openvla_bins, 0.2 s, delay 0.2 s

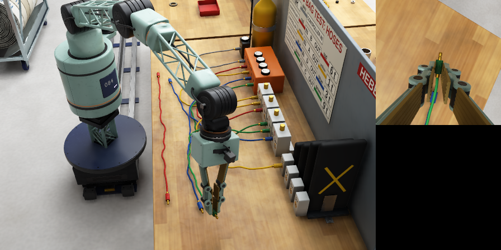R 76 248 1261, -1 92 40, -92 15 -37, 13. Base. Camera 1895, -4 -76 -65

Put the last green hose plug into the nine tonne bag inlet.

147 125 132 118 103 116 1 128 128 128
